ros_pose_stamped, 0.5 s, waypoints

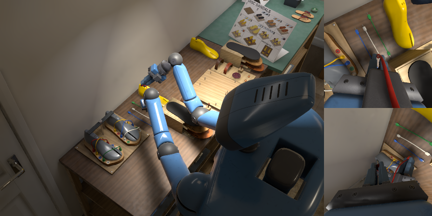R 709 -276 1074, 55 51 -67, -58 -35 -74, 11. L 658 -244 931, 32 -26 -91, -60 -80 2, 11. Base. Camera -119 680 2285, 40 -54 -75, -80 -60 0
right_pose: {position: {x: 0.7091, y: -0.2764, z: 1.0741}, orientation: {x: -0.809, y: 0.423, z: -0.138, w: 0.384}}
right_gripper: {position: 0.0106}
left_pose: {position: {x: 0.6582, y: -0.2435, z: 0.9312}, orientation: {x: 0.927, y: -0.309, z: 0.198, w: 0.077}}
left_gripper: {position: 0.0106}
base: {forward: 0.0000, left: 0.0000, turn_left: 0.000}

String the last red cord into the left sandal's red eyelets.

right_pose: {position: {x: 0.7336, y: -0.2029, z: 0.9772}, orientation: {x: -0.708, y: 0.608, z: 0.159, w: 0.320}}
right_gripper: {position: 0.0001}
left_pose: {position: {x: 0.6702, y: -0.1214, z: 0.9855}, orientation: {x: 0.730, y: -0.638, z: 0.132, w: 0.207}}
left_gripper: {position: 0.0002}
